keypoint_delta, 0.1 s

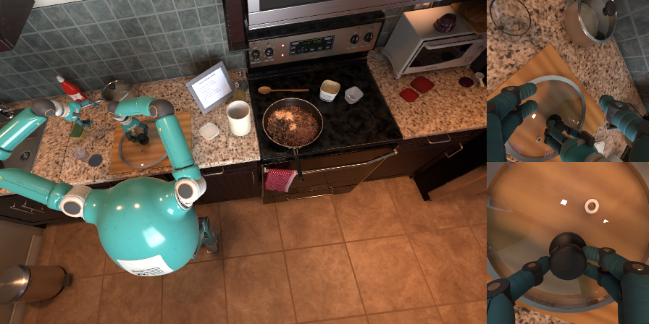R -644 1047 682, 0 100 0, -83 0 -56, 34, tips 0 -27 145, 12 24 146, -12 24 146. L -806 869 708, 11 85 51, 54 -49 69, 74, tips 0 46 146, 12 -45 147, -12 -45 147. Base. Camera 1124, -7 90 43, 100 8 0

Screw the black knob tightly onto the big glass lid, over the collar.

R500501499512500489491501512t500498500i500502500m500502500 L500500500502497503498502497t500499500i500500500m500500500 B500500500
